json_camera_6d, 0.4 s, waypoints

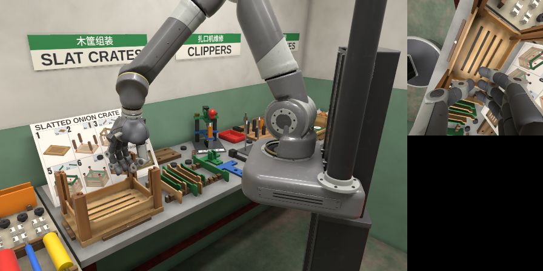R -239 101 913, -15 90 41, -89 -30 34, 5, tips 0 -13 173, 30 16 177, 0 15 177, -30 14 177. Base. Camera 570, 0 -94 -34
{"arm": {"position": [-0.239, 0.101, 0.913], "rotation": [-0.425, 0.315, -0.849, -0.893, -0.301, 0.335], "gripper": 0.005, "thumb": [0.000, -0.013, 0.173], "index": [0.030, 0.016, 0.177], "middle": [0.000, 0.015, 0.177], "ring": [-0.030, 0.014, 0.177]}, "base": [0.000, 0.000, 0.000]}

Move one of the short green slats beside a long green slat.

{"arm": {"position": [-0.217, 0.062, 0.958], "rotation": [-0.187, 0.343, -0.920, -0.958, -0.271, 0.093], "gripper": 0.012, "thumb": [0.000, -0.018, 0.176], "index": [0.030, 0.017, 0.178], "middle": [0.000, 0.016, 0.178], "ring": [-0.030, 0.016, 0.178]}, "base": [0.000, 0.000, 0.000]}
